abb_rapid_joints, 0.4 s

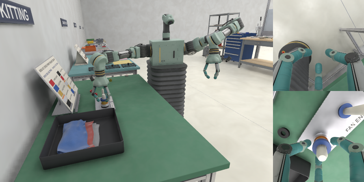R joints 89 55 -79 59 -137 120 35, 555 -515 71, 0 -1 -100, -30 95 -1, 50, tips 0 -28 147, 35 20 147, -26 15 146. L joints 131 42 -127 117 -98 79 42, 468 220 140, 17 0 -99, 99 0 17, 38, tips 0 27 146, 23 -13 146, -23 -13 146. Torso joints 313. Base. Camera 1506 -348 481, -93 4 -37, 6 100 -5
T_ROB_R: MoveAbsJ [88.5,55.2,-79.3,59.1,-137.1,120.4,34.8], vmax, fine, tool0;
T_ROB_R: g_MoveTo 49.7;
T_ROB_R: Set_thumb [0.0,-28.2,146.6];
T_ROB_R: Set_index [34.7,20.1,146.9];
T_ROB_R: Set_middle [-26.0,15.4,146.4];
T_ROB_L: MoveAbsJ [130.7,41.9,-127.0,117.0,-98.4,79.3,42.3], vmax, fine, tool0;
T_ROB_L: g_MoveTo 37.6;
T_ROB_L: Set_thumb [0.0,27.1,146.2];
T_ROB_L: Set_index [23.0,-13.1,146.4];
T_ROB_L: Set_middle [-23.4,-13.1,146.1];
Set_torso [312.6];
Set_base [0.0,0.0,0.0];

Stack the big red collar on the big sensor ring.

T_ROB_R: g_MoveTo 59.6;
T_ROB_R: Set_thumb [0.0,-37.3,146.5];
T_ROB_R: Set_index [32.6,18.6,146.9];
T_ROB_R: Set_middle [-32.2,19.4,146.4];
T_ROB_L: g_MoveTo 37.5;
T_ROB_L: Set_thumb [0.0,27.7,146.0];
T_ROB_L: Set_index [22.9,-13.0,146.4];
T_ROB_L: Set_middle [-23.6,-13.1,146.1];
Set_base [0.0,0.1,0.0];
